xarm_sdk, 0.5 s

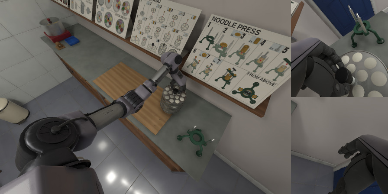R 524 -317 284, 0 -13 -99, 99 -11 2, 96, tips 15 -12 123, 26 105 124, 5 106 125, -16 106 122, -40 102 103. L 623 322 245, 0 0 -100, -34 94 0, 31, tips 15 -24 124, 23 -71 125, 5 -69 125, -12 -43 56, -28 -40 51. Base. Head 56 57. Camera 200 59 851, 30 46 -84, 83 -55 0
right.set_servo_cartesian([524.5, -317.3, 283.8, 179.1, 7.1, 83.4])
right.set_gripper_position(850)
right.move_thumb(15.0, -12.1, 123.1)
right.move_index(25.9, 105.4, 124.4)
right.move_middle(5.0, 106.3, 125.3)
right.move_ring(-16.1, 106.2, 121.7)
right.move_little(-39.7, 102.0, 103.2)
left.set_servo_cartesian([622.8, 322.3, 245.1, 179.9, 0.1, -159.8])
left.set_gripper_position(275)
left.move_thumb(15.2, -24.0, 124.1)
left.move_index(22.6, -70.9, 125.2)
left.move_middle(5.0, -69.4, 124.5)
left.move_ring(-11.8, -43.3, 55.7)
left.move_little(-27.7, -39.9, 51.1)
base.move(0.0, 0.0, 0.0)
head.move(56.4, 56.8)

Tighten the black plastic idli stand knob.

right.set_servo_cartesian([522.9, -317.6, 283.2, 179.2, 7.2, 83.4])
right.move_thumb(15.0, -12.0, 123.1)
left.set_servo_cartesian([621.8, 320.9, 244.3, 179.9, -0.1, -97.5])
left.set_gripper_position(316)
left.move_thumb(15.0, -21.3, 124.0)
left.move_index(22.6, -72.3, 125.2)
left.move_middle(5.0, -72.0, 124.5)
left.move_ring(-11.7, -42.4, 57.7)
left.move_little(-27.6, -39.5, 53.0)
base.move(-0.1, 0.0, 0.0)
